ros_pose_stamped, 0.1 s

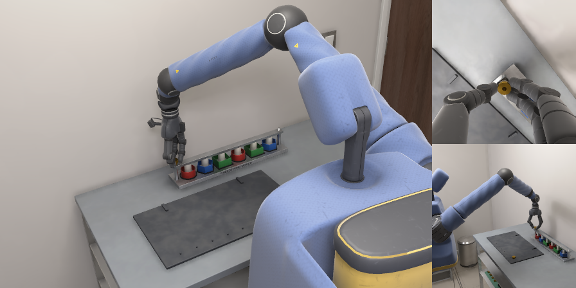R 896 133 907, 0 1 -100, 79 -62 -1, 17, tips 0 -23 176, 15 19 178, -15 16 178. Base. Camera -563 487 1822, 82 -29 -50, -36 -93 -6
pose: {position: {x: 0.8959, y: 0.1334, z: 0.9070}, orientation: {x: -0.899, y: -0.439, z: -0.004, w: 0.006}}
gripper: {position: 0.0173}
thumb: {thumb_x: 0.0000, thumb_y: -0.0227, thumb_z: 0.1762}
index: {index_x: 0.0152, index_y: 0.0185, index_z: 0.1779}
middle: {middle_x: -0.0152, middle_y: 0.0157, middle_z: 0.1780}
base: {forward: 0.0000, left: 0.0000, turn_left: 0.000}

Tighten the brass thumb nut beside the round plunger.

pose: {position: {x: 0.8963, y: 0.1329, z: 0.9064}, orientation: {x: -0.977, y: -0.213, z: -0.005, w: 0.005}}
gripper: {position: 0.0021}
thumb: {thumb_x: 0.0000, thumb_y: -0.0157, thumb_z: 0.1742}
index: {index_x: 0.0152, index_y: 0.0158, index_z: 0.1772}
middle: {middle_x: -0.0152, middle_y: 0.0111, middle_z: 0.1763}
